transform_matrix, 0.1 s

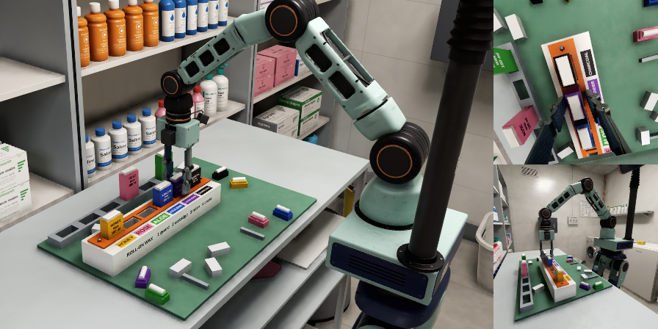R 586 29 107, 0 0 -100, -100 1 0, 43. Base. Camera -249 1133 847, 44 -78 -44, -85 -52 6
matrix: -0.005 -1.000 0.001 0.586 -1.000 0.005 -0.001 0.029 0.001 -0.001 -1.000 0.107; gripper: 0.043
base: 0.000 0.000 0.000

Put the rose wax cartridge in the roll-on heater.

matrix: -0.005 -1.000 0.001 0.586 -1.000 0.005 -0.001 0.029 0.001 -0.001 -1.000 0.120
